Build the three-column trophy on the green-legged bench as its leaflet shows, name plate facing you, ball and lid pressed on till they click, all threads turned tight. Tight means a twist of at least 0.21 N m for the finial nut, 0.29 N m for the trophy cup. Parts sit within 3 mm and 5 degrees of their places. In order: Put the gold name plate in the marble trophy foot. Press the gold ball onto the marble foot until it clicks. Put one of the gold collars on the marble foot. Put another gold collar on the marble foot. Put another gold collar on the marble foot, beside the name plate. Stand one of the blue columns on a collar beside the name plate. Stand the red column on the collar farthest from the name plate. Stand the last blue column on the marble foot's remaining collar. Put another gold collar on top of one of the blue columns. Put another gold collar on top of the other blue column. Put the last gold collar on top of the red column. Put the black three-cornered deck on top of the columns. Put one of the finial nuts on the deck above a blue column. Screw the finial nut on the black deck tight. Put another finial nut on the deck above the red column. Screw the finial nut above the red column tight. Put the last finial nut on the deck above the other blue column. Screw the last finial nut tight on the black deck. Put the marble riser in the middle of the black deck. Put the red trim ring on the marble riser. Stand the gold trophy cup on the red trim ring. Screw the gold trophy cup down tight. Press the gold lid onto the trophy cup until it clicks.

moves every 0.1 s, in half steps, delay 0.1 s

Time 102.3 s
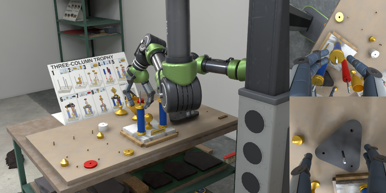C519 R531648624500600500556500417126t500425646i512574647m488574647e606582553 L488620569502600499410503543045t500531645i512470646m488470646e519582479

L492492451501474502500
L488524435501462502500
L482554427500456503500
L479574429500454503500
L474584433500452503500
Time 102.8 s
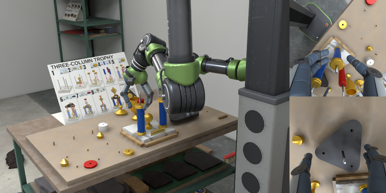C519 R531648624500600500556500417126t500425646i512574647m488574647e606582553 L486620560502600500404502527045t500531645i512470646m488470646e521581473

L470588435500452503500
L470590438501452502500
L470590438500452503500
L471588439500452503500
L475582449500460503500
